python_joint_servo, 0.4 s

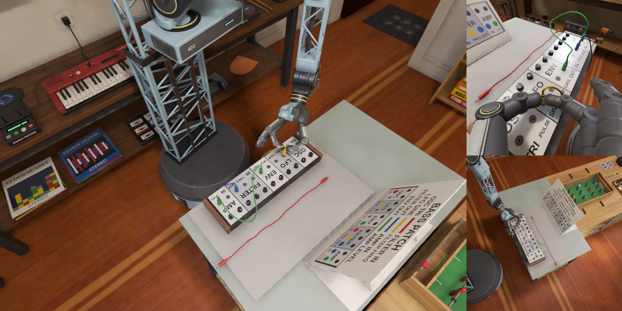R joints -22 59 -3 120 -89 50 -92, 612 -45 896, 28 -75 -60, -94 -35 1, 4, tips 0 -16 159, 30 94 176, 0 11 161, -30 94 176. Torso joints 659. Base. Camera 941 -616 1787, -42 39 -82, 74 67 -6
arm.servo_j([-0.378, 1.024, -0.053, 2.097, -1.557, 0.881, -1.610])
arm.gripper.move(0.004)
arm.move_thumb(0.000, -0.016, 0.159)
arm.move_index(0.030, 0.094, 0.176)
arm.move_middle(0.000, 0.011, 0.161)
arm.move_ring(-0.030, 0.094, 0.176)
torso.move(0.659)
base.move(0.000, 0.000, 0.000)

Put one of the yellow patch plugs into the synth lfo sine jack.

arm.servo_j([-0.361, 0.991, -0.058, 2.137, -1.639, 0.827, -1.596])
arm.gripper.move(0.000)
arm.move_thumb(0.000, -0.007, 0.153)
arm.move_middle(0.000, -0.004, 0.151)
